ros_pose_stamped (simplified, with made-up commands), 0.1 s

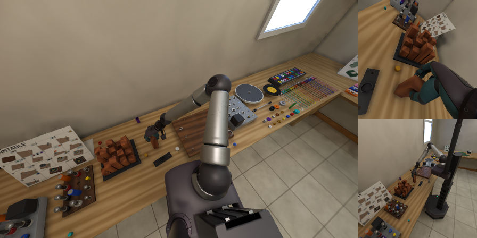R 425 234 139, 0 1 -100, 7 100 1, 38, tips 15 18 125, 24 72 126, 7 70 126, -10 40 66, -22 39 59. Base. Camera 13 138 926, 56 -13 -82, -23 -97 0
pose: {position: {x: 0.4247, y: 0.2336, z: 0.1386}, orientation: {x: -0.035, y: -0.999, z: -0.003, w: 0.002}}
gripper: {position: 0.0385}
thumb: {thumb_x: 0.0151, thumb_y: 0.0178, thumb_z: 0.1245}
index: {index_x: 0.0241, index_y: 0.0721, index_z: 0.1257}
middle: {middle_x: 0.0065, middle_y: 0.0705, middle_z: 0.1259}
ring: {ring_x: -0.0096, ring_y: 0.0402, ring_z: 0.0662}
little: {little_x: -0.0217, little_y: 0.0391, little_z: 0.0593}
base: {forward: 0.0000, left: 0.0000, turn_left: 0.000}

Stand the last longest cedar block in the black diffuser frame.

pose: {position: {x: 0.4246, y: 0.2334, z: 0.1384}, orientation: {x: -0.035, y: -0.999, z: -0.003, w: 0.002}}
gripper: {position: 0.0231}
thumb: {thumb_x: 0.0151, thumb_y: 0.0168, thumb_z: 0.1244}
index: {index_x: 0.0241, index_y: 0.0662, index_z: 0.1257}
middle: {middle_x: 0.0065, middle_y: 0.0700, middle_z: 0.1254}
ring: {ring_x: -0.0096, ring_y: 0.0403, ring_z: 0.0657}
little: {little_x: -0.0216, little_y: 0.0391, little_z: 0.0594}
